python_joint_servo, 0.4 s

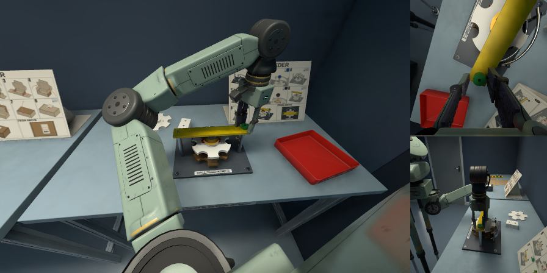R joints -6 108 63 102 65 111 159, 510 -323 163, 0 0 -100, 99 10 0, 37. Torso joints 606. Base. Head -25 43. Camera 231 -35 460, 66 -31 -69, -43 -90 0
arm.servo_j([-0.110, 1.880, 1.108, 1.789, 1.138, 1.929, 2.778])
arm.gripper.move(0.037)
torso.move(0.606)
base.move(0.000, 0.000, 0.000)
head.move(-0.440, 0.758)

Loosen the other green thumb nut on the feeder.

arm.servo_j([-0.110, 1.880, 1.108, 1.788, 1.139, 1.930, 2.780])
arm.gripper.move(0.000)
